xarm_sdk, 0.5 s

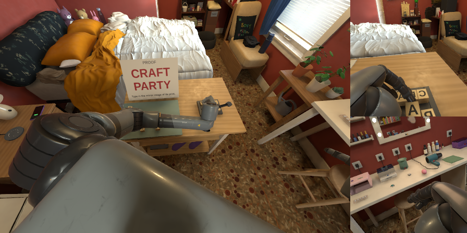R 420 -410 1079, 76 -4 -65, -11 -99 -6, 96, tips 17 -13 122, 29 106 123, 6 107 125, -18 107 121. L 626 20 859, 40 -38 -83, -73 -68 -4, 12, tips 16 -27 123, 25 -65 125, 6 -45 64, -14 -42 57. Base. Head 27 58. Camera 112 31 1449, 48 25 -84, 46 -89 0
right.set_servo_cartesian([419.9, -409.9, 1079.4, -174.9, -49.0, -9.9])
right.set_gripper_position(850)
right.move_thumb(16.8, -12.7, 121.9)
right.move_index(29.1, 106.0, 123.5)
right.move_middle(5.6, 107.0, 124.6)
right.move_ring(-18.0, 106.8, 121.1)
left.set_servo_cartesian([626.0, 20.4, 858.7, -177.2, -33.7, -48.4])
left.set_gripper_position(102)
left.move_thumb(16.4, -27.1, 123.1)
left.move_index(25.2, -65.5, 124.7)
left.move_middle(5.6, -44.9, 63.6)
left.move_ring(-13.5, -42.5, 56.5)
base.move(0.0, 0.0, 0.0)
head.move(27.5, 57.5)

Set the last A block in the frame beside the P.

right.set_servo_cartesian([419.8, -409.4, 1079.6, -174.9, -49.1, -9.9])
left.set_servo_cartesian([626.4, 20.3, 855.9, -177.0, -33.8, -47.8])
left.set_gripper_position(0)
left.move_thumb(18.9, -37.9, 120.4)
left.move_index(24.2, -54.5, 121.7)
left.move_middle(5.6, -44.9, 63.5)
left.move_ring(-13.3, -41.7, 57.0)
base.move(0.0, 0.1, 0.0)
